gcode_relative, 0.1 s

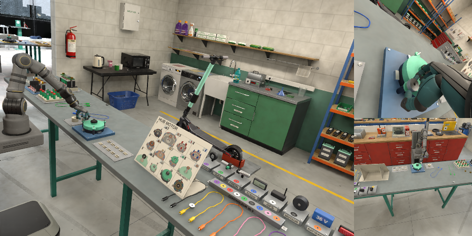R 454 -37 71, 0 -1 -100, 76 -65 1, 17, tips 15 20 91, 14 61 93, 6 38 53. Base. Camera -322 -1571 773, 71 62 -34, 69 -71 15

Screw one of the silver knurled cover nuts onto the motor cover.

G91 G1 X-2.1 Y1.1 Z-0.1 A0.2 B0.1 C0.0 S25.0
M100 (thumb) -0.6 -4.4 0.0
M100 (index) -0.7 5.5 -0.4
M100 (middle) 0.0 -0.5 3.1
